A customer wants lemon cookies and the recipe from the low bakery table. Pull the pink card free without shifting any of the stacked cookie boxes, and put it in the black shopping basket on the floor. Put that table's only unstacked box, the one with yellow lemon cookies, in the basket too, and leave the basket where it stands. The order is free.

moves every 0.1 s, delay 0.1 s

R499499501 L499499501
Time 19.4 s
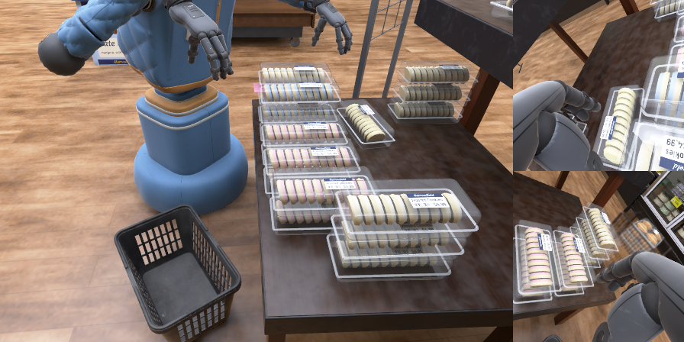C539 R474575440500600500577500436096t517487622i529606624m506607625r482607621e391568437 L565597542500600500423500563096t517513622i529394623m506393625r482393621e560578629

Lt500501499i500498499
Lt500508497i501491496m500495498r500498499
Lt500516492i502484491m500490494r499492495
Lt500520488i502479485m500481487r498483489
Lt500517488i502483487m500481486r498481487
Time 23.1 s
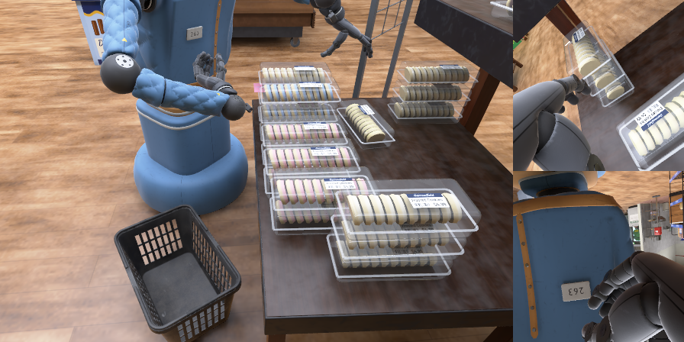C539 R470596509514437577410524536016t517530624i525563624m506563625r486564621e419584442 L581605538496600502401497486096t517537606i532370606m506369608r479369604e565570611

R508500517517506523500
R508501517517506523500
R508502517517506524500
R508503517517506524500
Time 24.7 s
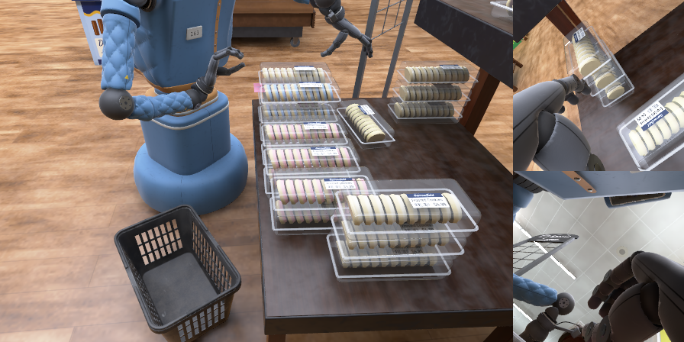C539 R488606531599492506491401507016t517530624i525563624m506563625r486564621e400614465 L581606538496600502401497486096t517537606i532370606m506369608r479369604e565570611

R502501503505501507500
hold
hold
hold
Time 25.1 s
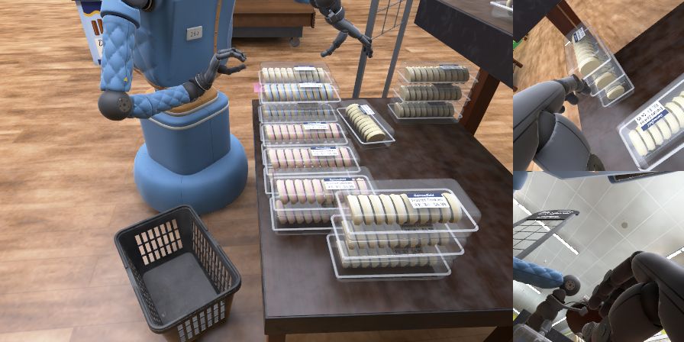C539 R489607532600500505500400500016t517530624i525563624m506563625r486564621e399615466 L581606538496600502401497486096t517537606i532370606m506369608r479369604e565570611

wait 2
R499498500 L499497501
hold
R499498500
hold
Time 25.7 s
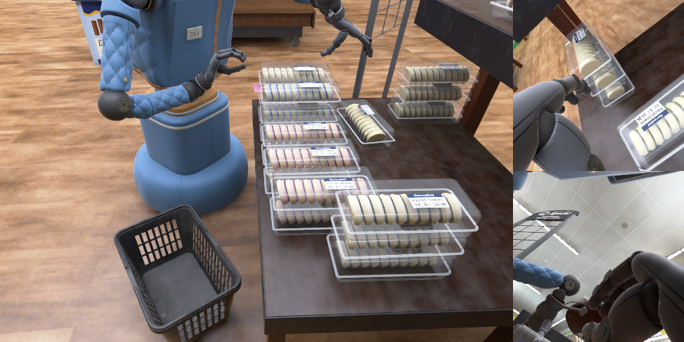C539 R489607532600500505500400501016t517530624i525563624m506563625r486564621e399615466 L581605538496600502401497486096t517537606i532370606m506369608r479369604e565570611

L499499500
L499498500
R499501500e492505506
R499505500e484512512 Le502503498
R499509500e482516514 L499498501e504505497
R500511500501500500500e484519514 L499497501e507503497
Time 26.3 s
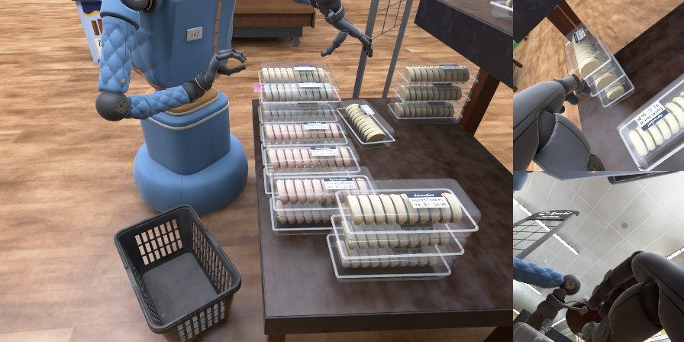C539 R489608532600500505500400500016t517530624i525563625m506563625r486564621e395617469 L581605538496600502401497486096t517537606i532370606m506369608r479369604e565571611

R500514500e485521513 Le509498497
R499516501500500500500e487523513 Le511495498
R499517501e488523512 Le511494498
R499518500e489523512 Le510495498
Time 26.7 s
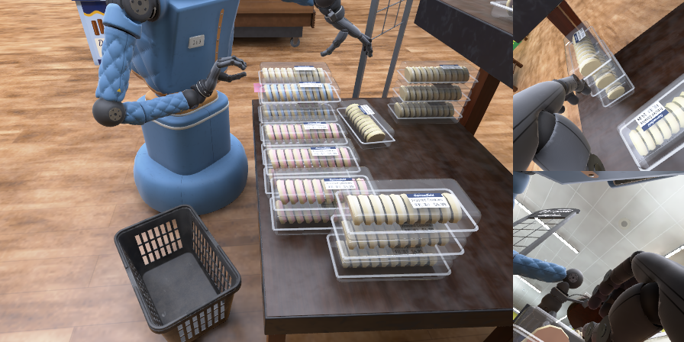C539 R489616532600500505500400500016t517530624i525563625m506563625r486564621e387628476 L581605538496600502401497486096t517537606i532370606m506369608r479369604e570570610

R499518500e490522512 Le510496497
R499518501e491522511 Le509497497
R499517501e492521511 L499498500e508498497
R499515500e492519511 Le507499497
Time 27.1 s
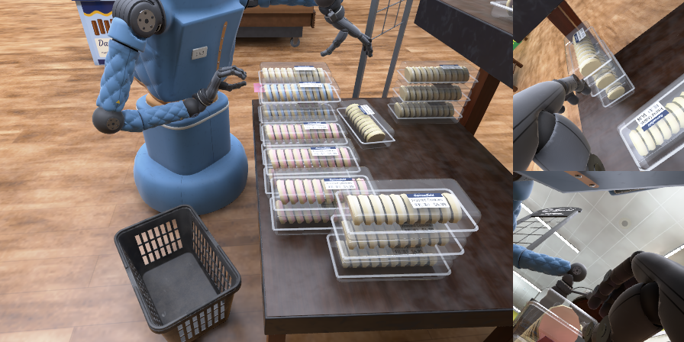C539 R489624532600500505500400500016t517530624i525563625m506563625r486564621e383636480 L581605538496600502401497486096t517537606i532370606m506369608r479369604e573568610

R499513500e493516511 Le505500497
R499511500e494512511 L499499501e504500498
R499508501e495509511 Le503501498
R499505501e495506511
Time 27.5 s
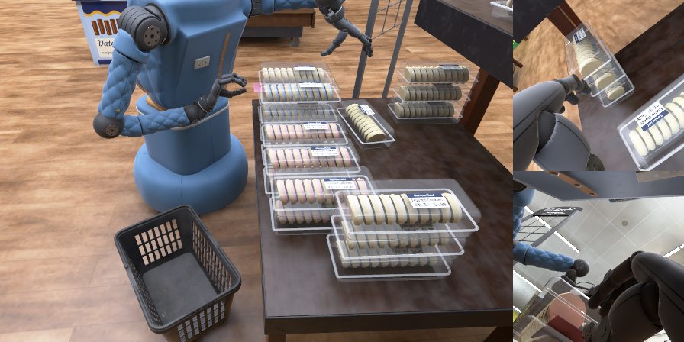C539 R489631531600500505500400500016t517530624i525563624m506563625r486564621e379643486 L580605538496600502401497486096t517537606i532370606m506369608r479369604e576568609

Re495502510
hold
hold
hold
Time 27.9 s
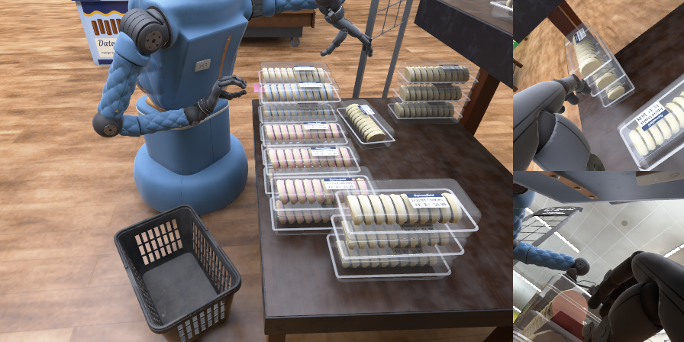C539 R489631532600500505500400500016t517530624i525563625m506563625r486564621e377644488 L580605538496600502401497486096t517537606i532370606m506369608r479369604e576568609

hold
R511500501 L500512500e500498502
R522500501499501499500 L500523499500499500500e500495502
R523500501 L500523500e500495502
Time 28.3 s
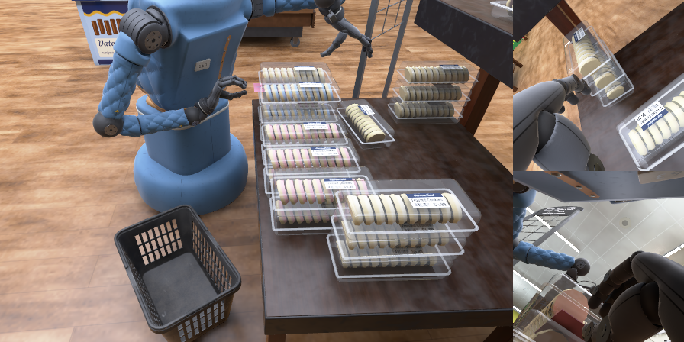C539 R492632532600500504500400500016t517530624i525563624m506563625r486564621e381646490 L581609538496600502401497485096t517537606i532370606m506369608r479369604e576567609

R517499501500500500500 L499518500e499495499
R511499500 L499512500499500499500e499496499
R508499500 L499509500e500499499
L499506500e500500497
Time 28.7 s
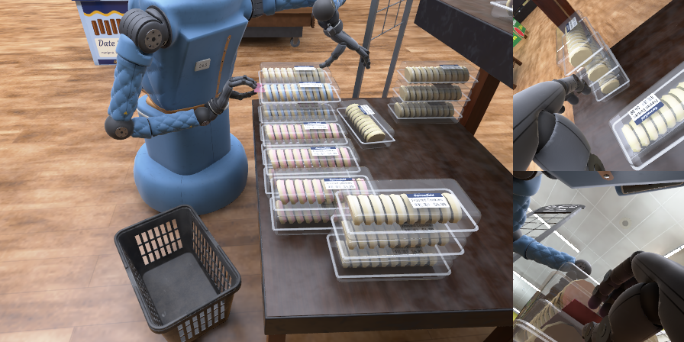C539 R499632532600499504499400500016t517530624i525563624m506563625r486564621e386649492 L581616538497600501401497485096t516537606i532370606m506369608r479369604e575565610

R502499500 Le501504498
R501499500
Lt502500500
Ri500495500m500494500r500504500
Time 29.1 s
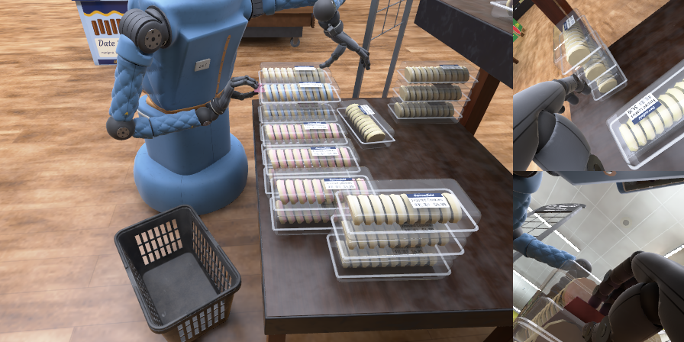C539 R500632532600500504500400500015t517531624i525563625m506563625r486564621e386649492 L581616538495600500401495485096t516537606i532370606m506369608r479369604e575565610

Rt501505500i499490496m500490495
Rt503517496i499489496m500490495r500504500
Ri499490496m500490495
Ri499490495m500490494
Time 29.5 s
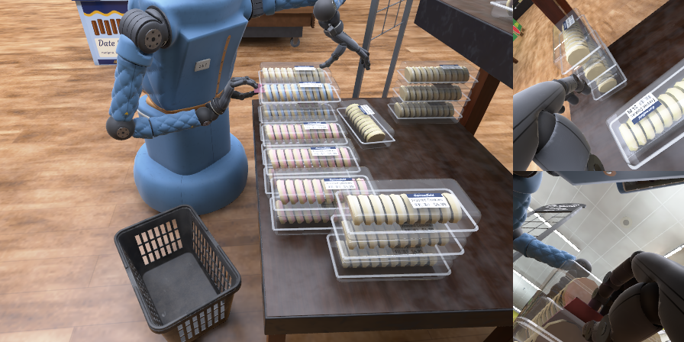C539 R500632532600500504500400500000t518539622i524556622m506556622r486568621e386649492 L581616538494600500401495485096t516537606i532370606m506369608r479369604e575565611

Rt502509497i499490495 Lt502500501
Rm500491494 Lt503500501
Ri499491496m500491495
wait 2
R499501500
R497502500
R494502500
R491502501
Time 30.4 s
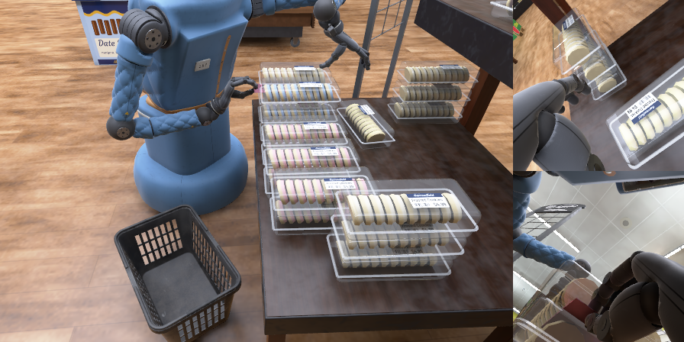C539 R500632532600499504499400500000t519541622i524554622m506554621r486568621e386649492 L581616538494600500401494485096t517537606i532370606m506369608r479369604e575565611

R486502501 Lt502499501
R481502500 L499504501
R476502497500497501500
R472502494500495501500
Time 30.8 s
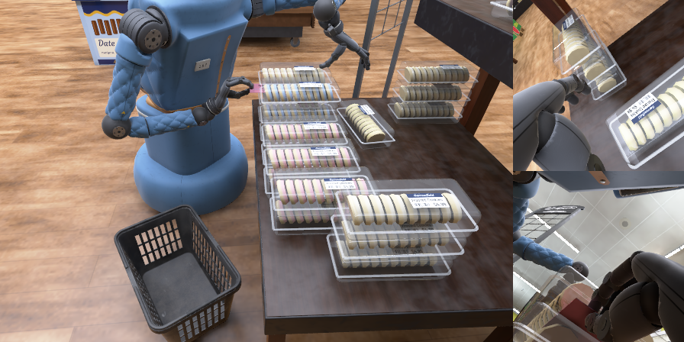C539 R495632532600499504499400500000t519541622i524554622m506554622r486568621e382647490 L581616538494600500401494485096t517537606i532370606m506369608r479369604e575565611

R468502492500493500500
R467502491500492500500
R467501490500492500500
R468500490500492500500
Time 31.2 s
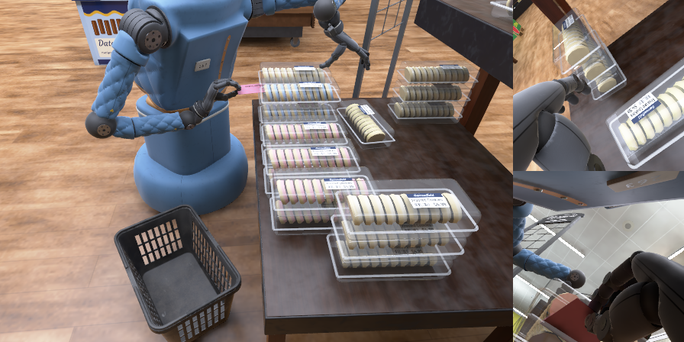C539 R483632529599500513500400501000t519540622i524554622m506554621r486568621e374639480 L581616538494600500401494485096t517537606i532370606m506369608r479369604e575565611

R472499492500492500500
R477499493500494500500
R484499495501496500500
R489499497501497499500
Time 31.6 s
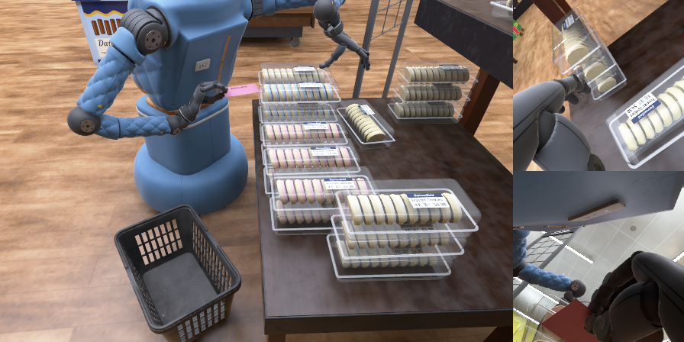C539 R472633525597500524500400501000t519539623i524553621m506552620r486568621e369630469 L581616538494600500401494485096t517537606i532370606m506369608r479369604e575565611

R495499499
hold
Rm500494496
hold
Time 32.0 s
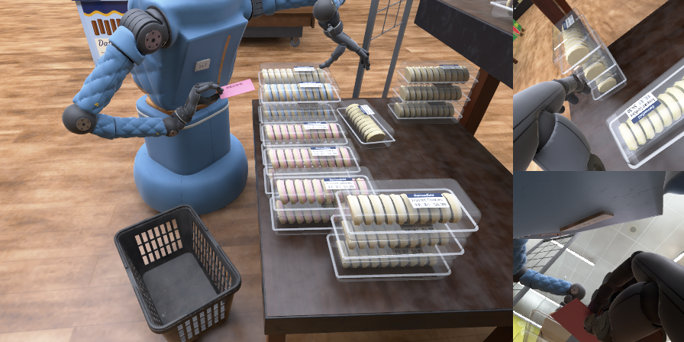C539 R469632524596499527499400500000t519539623i524553621m506551620r486568621e368627467 L581616538494600500401495485096t517537606i532370606m506369608r479369604e575565611

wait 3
Lt501498502
hold
hold
R494505488500503503500 L499494501e499491496
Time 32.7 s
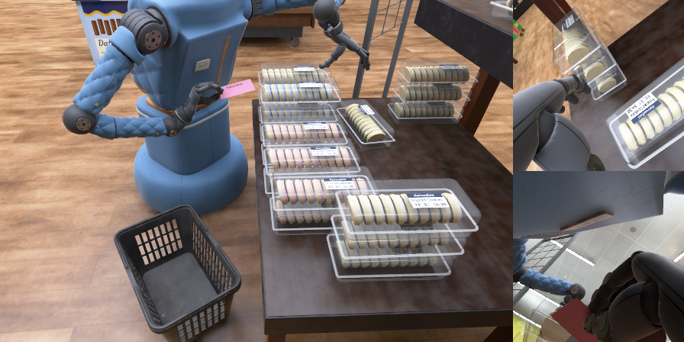C539 R469632524596499526499400500000t519539623i524553621m506551620r486568621e368628468 L581616538494600500401495485096t517537606i532370606m506369608r479369604e575565611

R488511475501505505500 L501486501e498484497
R483514466502507507500 L506479497500499498500e498485496
R480516460502509508500 L513479494499498499500t499501499e499491496
R477517458503510509500 L522487490498497499500e500497495
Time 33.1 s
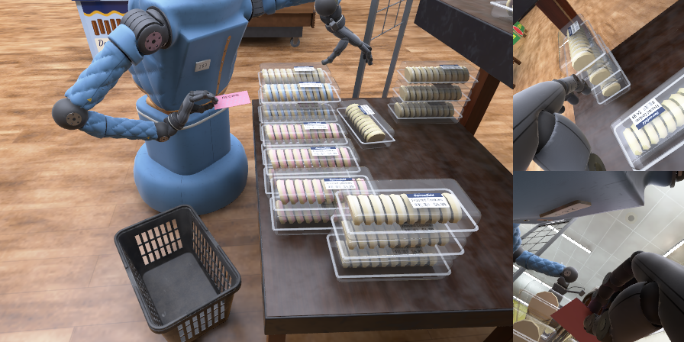C539 R462639510598509517509400497000t519539623i524553621m506551620r486568621e363618462 L584610536496600500401496484096t518536607i532370606m506369608r479369604e575559610

R477517458504510510500 L529497488498497499500e501503491
R476518459504511511500 L530506486498497499500e502506489
R476518459504512511500 L528513485498498499500e502508486
R478519459504512511500 L522519484e502511484
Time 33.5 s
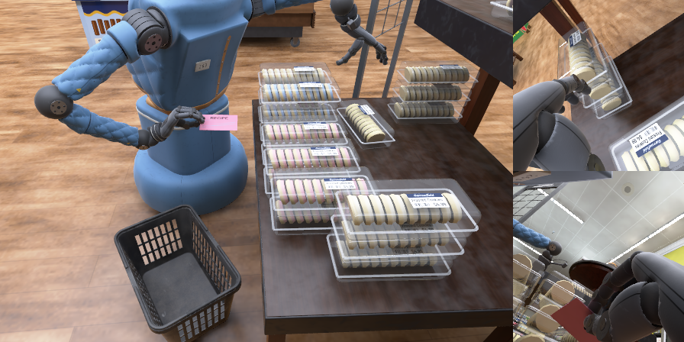C539 R454646493597522505522403490000t519539623i524553621m506551620r486568621e361609458 L595611531496600498402496480096t517537607i532370606m506369608r479369604e575560607

R480520459504512512500 L516525485500500499500e501511482
R483523459504512513500 L512530485
R486524459503513514500 L509530486501501498500
R489525460503513514500 L507530488501501498500
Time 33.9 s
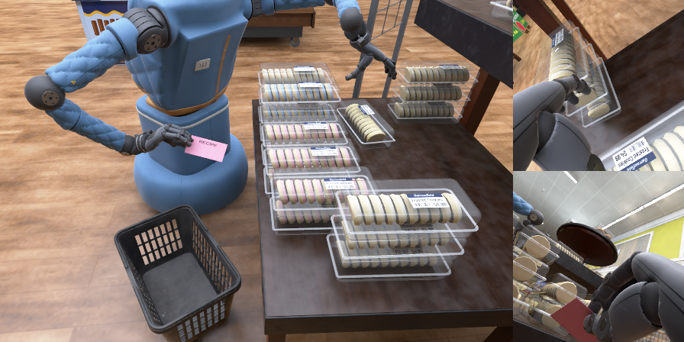C539 R445658472590542488539410478000t519539623i524553621m506551620r486568621e360598453 L603624523498600499402497480096t517537606i532370606m506369608r479369604e576566598

R491524461504513514500 L505526489500501498500
R493524462504513514500 L504522492500501498500
R494524462503512514500 L503519494
R495524462503512514500 L502516495500501499500
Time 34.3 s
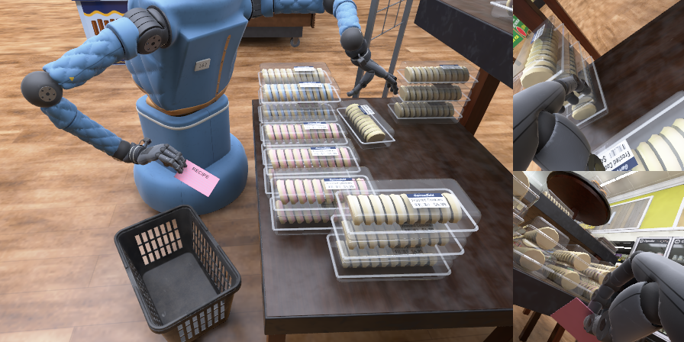C539 R441670454576560475551422465000t519539623i524553621m506551620r486568621e361595451 L605635519500600500402500481096t517537606i532370606m506369608r479369604e575572593

R495525463504513514500 L501511496
R495525464504513513500 L500505498
R495527465504512513500e505506497
R496529466504512514500
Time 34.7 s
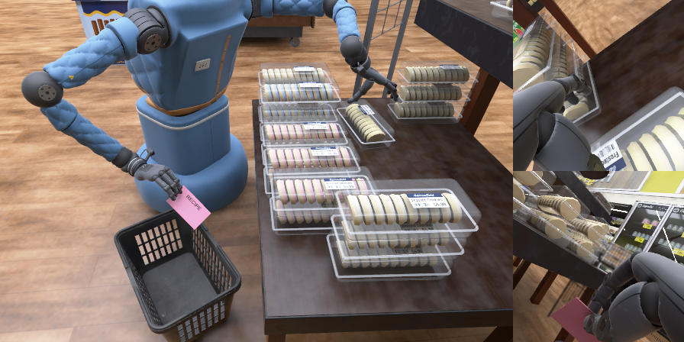C539 R439681440559574468557433453000t519539623i524553621m506551620r486568621e362596450 L605638518500600500402500482096t517537606i532370606m506369608r479369604e575574591

R498533468504511514500 L500499501
R502537473505510514500
R506541476507510513500
R511545482508509512500
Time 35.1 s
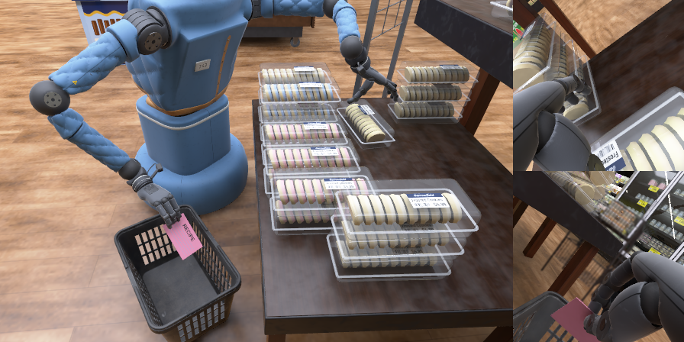C539 R439700425534588467561452437000t519539623i524553621m506551620r486568621e364605452 L605638518500600500402500482096t517537606i532370606m506369608r479369604e575574591

R514546487508507510500
R513547492507504508500
R509549495505503505500
R505550498502502503500
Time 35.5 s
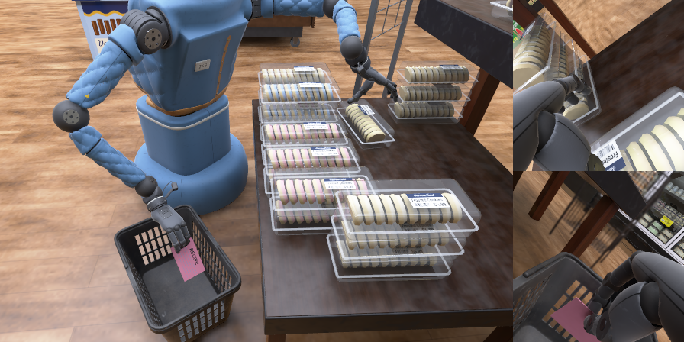C539 R444722421521594474561467428000t519539623i524553621m506551620r486568621e372623458 L605638518500600500402500482096t517537606i532370606m506369608r479369604e575574592

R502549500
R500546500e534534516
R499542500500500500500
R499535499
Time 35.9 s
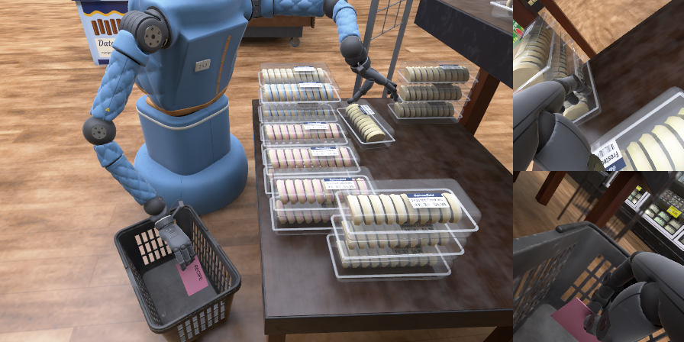C539 R445741421520595475561467427000t519539623i524553621m506551620r486568621e382635464 L605638518500600500402500482096t517537606i532370606m506369608r479369604e575574592

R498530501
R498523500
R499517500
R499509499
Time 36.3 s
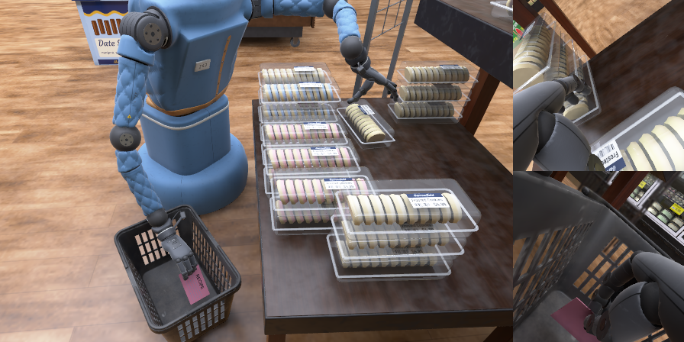C539 R444753421521595475561467428000t519541622i524551620m506549618r486568621e398645469 L605638518500600500402500482096t517537606i532370606m506369608r479369604e575574592

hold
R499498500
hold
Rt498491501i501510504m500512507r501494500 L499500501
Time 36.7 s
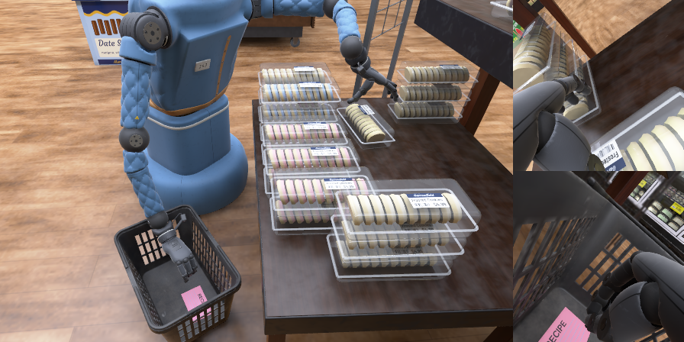C539 R444755420520595475561467427000t519541622i524551620m506546617r486568621e404647471 L605638518500600500402500482096t517537606i532370606m506369608r479369604e575574592

Rt498485501i501516504m500517507r500499500 L499508500
Rt498480501i501516503m500521506r500505500 L498516500
Rt499486500i501514501 L498519499500501500500
Rt500493500i501507500m500511501 L498517500
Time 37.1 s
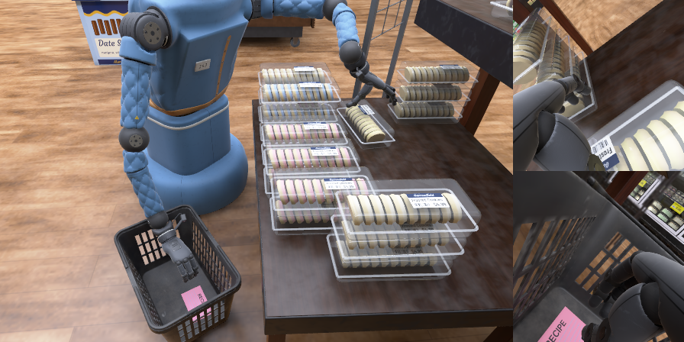C539 R444755420520595475561468427027t517523623i525568624m506566624r485571621e404647471 L605644517500600500401500483096t517537606i532370606m506369608r479369604e575577591

Rm500506501 L498515501
L499511501500500500500
L500509501
L500508501
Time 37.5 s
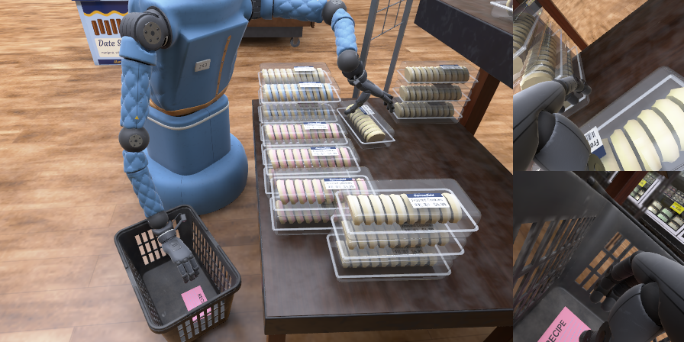C539 R444755420520595475561468427034t517521623i526572624m506572625r485572621e404647471 L604650517500600500401500483096t517537606i532370606m506369608r479369604e575580590

L499505500
L499501500
hold
hold
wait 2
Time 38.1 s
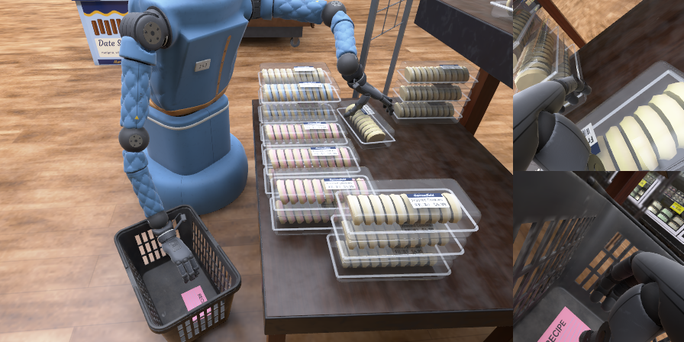C539 R444755420520595475561468427034t517521623i526572624m506572625r485572621e404647471 L604652517500600500401500483096t517537606i532370606m506369608r479369604e575581589

R500496501
hold
hold
hold
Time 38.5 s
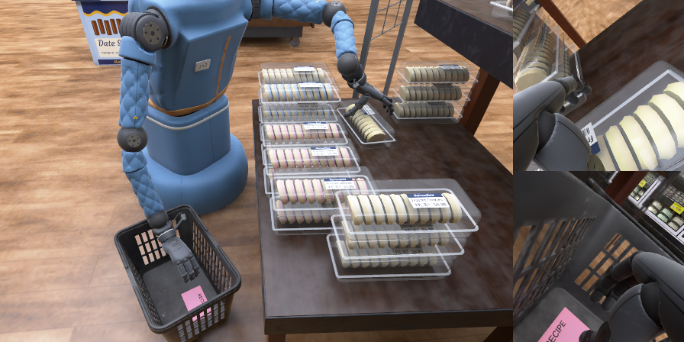C539 R444755420520595475561468427034t517521623i526572624m506572625r485572621e403647471 L604652517500600500401500483096t517537606i532370606m506369608r479369604e575581590

R499488501t500494501i501506501m500506500r499506500 Lt500495504i499505505m500506505r501506505
R499477501t500489501i501512501m500511500r499511500 Lt500492508i499511509m500511509r501511509
R499468500t500484500i502516500m500516500r499516500 Lt500492508i499511510m500512510r501512510
R501463500t500482500i502517500m500517500r498517500e463477487 Lt500501499i499512509m500512509r501512509
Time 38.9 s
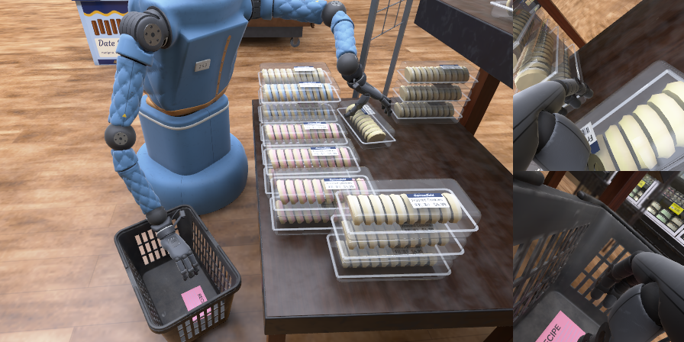C539 R444747421520595474560468427054t517512624i527582625m506582625r484582622e390641468 L604652517500600500401500483096t517532612i531379614m506378615r480378612e575581589

R501459500t500481500i502517500m500518500r499516499e467474485 Lt500505494i499512508m500512508r501512508
R501459500t500484499i501514500m500518500r499514499 Lt500494504i500502500m500499499r500503502
R501461501t500487497i501509499m500514499r499514500 Lt500487509i500501500m500498498r500502501
R500464501t500493498i501507498 Lt500486509i500501500m500498498r500501501
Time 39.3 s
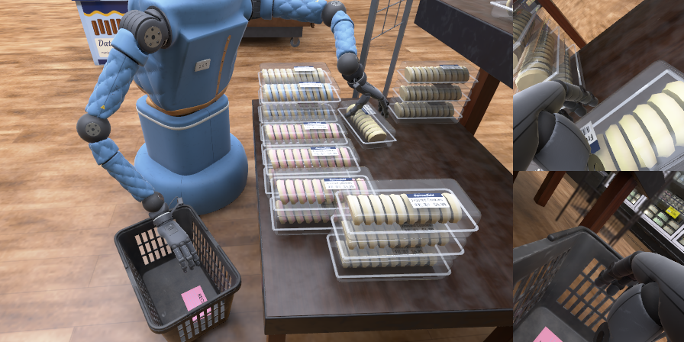C539 R444732420520595475561468427092t517493623i529601625m506602625r483600621e379632463 L605652517500600500401500483096t517532612i530386619m506385620r481387618e575581590

R500469501t500496499m500503500 Lt499492504i500505502r500502501
R500474500m500501500 Lt499495502i500507503
R501479500 Lt499495502i499507503m500501500r500505502
R500484501 Lt499495502i499508503m500501500
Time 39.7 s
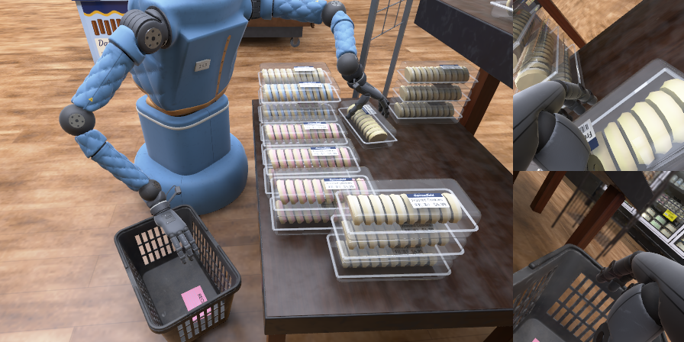C539 R444719421520595475561468427096t517487622i529606623m506607624r482607621e371621457 L604652517500600500401500483096t517526615i530384618m506384619r481386617e575581589

R500491500500500500500 Lt499494502i499509503
R500496500 Lt499494503i499510504r501506502
hold
Lt499493503i499512504m500502501r501507502
hold
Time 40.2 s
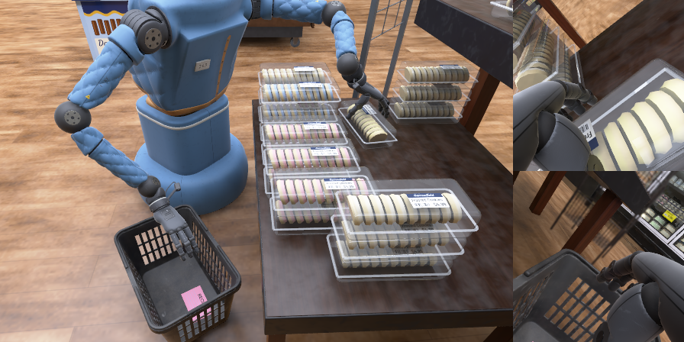C539 R444717421520595475561468427096t517487622i529606623m506607624r482607621e371620456 L605652517500600500401500483096t517527615i530385618m506385619r481387618e575581589

hold
R500499500 Lt499491504i499513505m500503501
hold
R499499500 Lt498490504i499515505
R499499500
Lt498488505i499516505m500504501r501506502
hold
